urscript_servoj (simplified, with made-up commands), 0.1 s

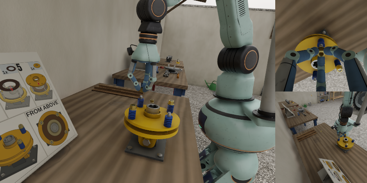R joints -38 14 113 -7 47 -161, 331 261 1000, 0 -1 -100, -91 -41 1, 12, tips 0 -14 146, 13 7 146, -11 6 146. Torso joints 279. Base. Camera 230 812 1145, 20 -94 -28, -97 -24 11
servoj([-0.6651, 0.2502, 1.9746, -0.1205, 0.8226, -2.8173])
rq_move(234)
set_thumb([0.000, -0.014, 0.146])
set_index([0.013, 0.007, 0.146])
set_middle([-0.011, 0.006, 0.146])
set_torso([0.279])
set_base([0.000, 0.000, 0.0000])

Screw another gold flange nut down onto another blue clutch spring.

servoj([-0.6618, 0.2697, 1.9834, -0.1240, 0.7919, -2.8151])
rq_move(255)
set_thumb([0.000, -0.004, 0.141])
set_index([0.000, 0.000, 0.139])
set_middle([0.003, -0.001, 0.138])
set_base([0.000, 0.000, -0.0001])
